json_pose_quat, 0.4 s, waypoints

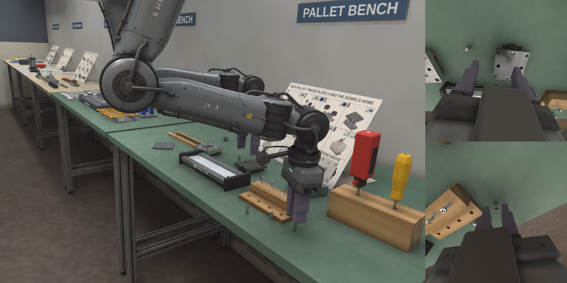R 240 -333 45, 0 0 -100, -40 -92 0, 22. L 414 33 69, 0 0 -100, -9 -100 0, 63. Base. Camera -308 -756 408, 56 77 -29, 81 -58 4
{"right": {"position": [0.240, -0.333, 0.045], "rotation": [0.001, -0.979, 0.205, 0.001], "gripper": 0.022}, "left": {"position": [0.414, 0.033, 0.069], "rotation": [0.001, 0.999, -0.044, 0.002], "gripper": 0.063}, "base": [0.000, 0.000, 0.000]}

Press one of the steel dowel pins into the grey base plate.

{"left": {"position": [0.433, 0.092, 0.055], "rotation": [0.002, 0.992, -0.126, 0.001], "gripper": 0.022}}
